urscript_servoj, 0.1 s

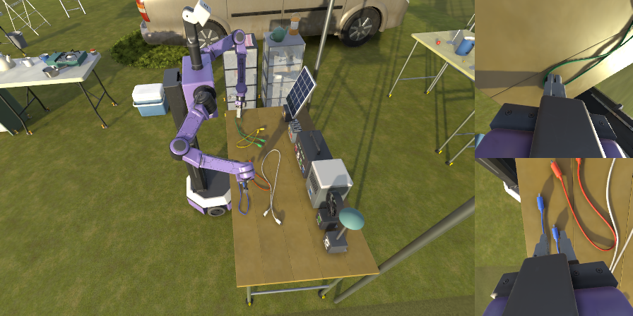R joints 107 128 52 110 -59 -93 -82, 222 -503 62, -2 37 -93, 100 5 0, 25. L joints 113 22 15 124 -35 -6 -6, 290 141 16, -18 -37 -91, -50 -76 41, 2. Torso joints 820. Base. Camera 119 -1277 1154, 6 66 -75, 99 -15 -4
servoj([1.8740, 2.2322, 0.9088, 1.9151, -1.0383, -1.6289, -1.4327]) # right
rq_move(187) # right
servoj([1.9739, 0.3894, 0.2580, 2.1704, -0.6075, -0.1117, -0.1046]) # left
rq_move(251) # left
set_torso([0.820])
set_base([0.000, 0.000, 0.0000])

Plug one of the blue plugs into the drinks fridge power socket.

servoj([1.8879, 2.2243, 0.8827, 1.8971, -1.0444, -1.6147, -1.4518]) # right
rq_move(239) # left
set_base([0.000, 0.000, 0.0001])
